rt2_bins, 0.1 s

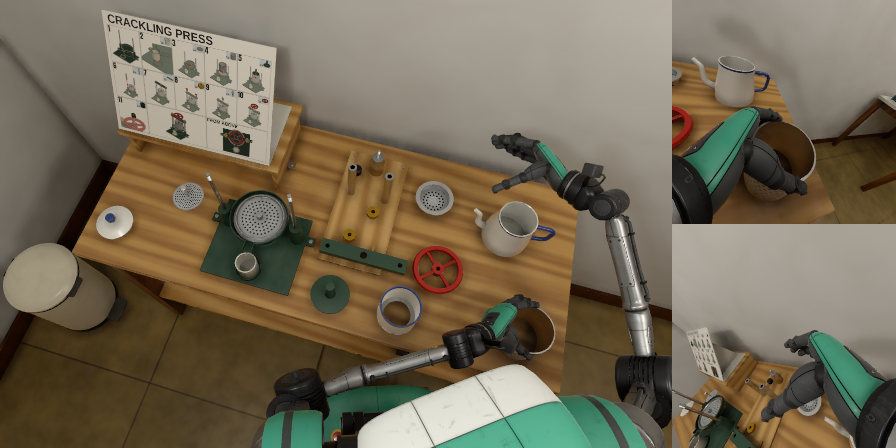R 589 -217 324, 16 89 -43, 98 -18 1, 96, tips 15 -12 123, 21 106 124, 4 106 125, -13 107 122, -28 104 102. L 281 -305 96, -26 -78 -56, -95 33 -1, 96, tips 17 10 123, 21 -110 122, 4 -110 124, -13 -108 121, -28 -103 103. Base. Camera 92 147 1202, 39 -2 -92, -5 -100 0

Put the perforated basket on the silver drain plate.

0 128 128 128 128 128 128 0 128 128 128 128 128 128 128 128 128 128 128 128 128 128 128 130 130 139 128 128 128 18 128 128 128 128 128 128 128 128 128 128 128 128 128 128 128 128 128 128
